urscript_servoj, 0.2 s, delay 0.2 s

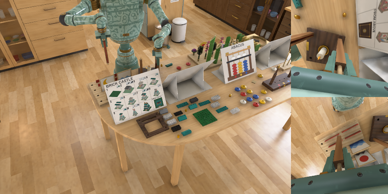R joints 86 50 -80 117 127 -117 106, 406 -211 345, 1 1 -100, 0 100 1, 20. L joints 57 21 -52 71 91 -121 -24, 543 185 197, 0 1 -100, 98 -18 0, 19. Torso joints 428. Base. Camera 1942 -249 1209, -71 16 -69, 24 97 -2
servoj([1.5078, 0.8757, -1.4047, 2.0437, 2.2160, -2.0447, 1.8447]) # right
rq_move(210) # right
servoj([0.9975, 0.3650, -0.9026, 1.2312, 1.5921, -2.1037, -0.4214]) # left
rq_move(210) # left
set_torso([0.428])
set_base([0.000, 0.000, 0.0000])

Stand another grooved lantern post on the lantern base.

rq_move(255) # right
servoj([0.9975, 0.3640, -0.9026, 1.2294, 1.5905, -2.1021, -0.4230]) # left
rq_move(161) # left
